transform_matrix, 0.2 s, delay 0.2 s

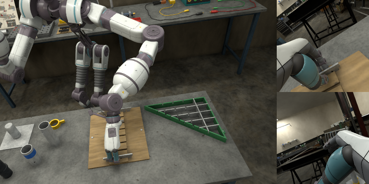R 659 30 487, 39 83 -41, 90 -24 38, 119, tips 21 -14 152, 30 130 154, 6 130 155. L 723 666 33, 7 3 -100, -87 -48 -7, 13, tips 21 -41 153, 34 -74 155, 8 -74 155. Base. Camera 1122 1021 890, -66 -32 -68, -37 92 -8
right matrix: -0.214 0.896 0.389 0.659 0.513 -0.235 0.826 0.030 0.831 0.376 -0.409 0.487; gripper: 0.119; thumb: 0.021 -0.014 0.152; index: 0.030 0.130 0.154; middle: 0.006 0.130 0.155
left matrix: 0.485 -0.872 0.069 0.723 -0.875 -0.484 0.031 0.666 0.006 -0.075 -0.997 0.033; gripper: 0.013; thumb: 0.021 -0.041 0.153; index: 0.034 -0.074 0.155; middle: 0.008 -0.074 0.155
base: 0.000 0.000 0.000

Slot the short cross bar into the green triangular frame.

left matrix: 0.485 -0.872 0.069 0.723 -0.875 -0.484 0.032 0.666 0.006 -0.076 -0.997 0.032; gripper: 0.008; thumb: 0.021 -0.044 0.153; index: 0.034 -0.069 0.155; middle: 0.009 -0.070 0.155
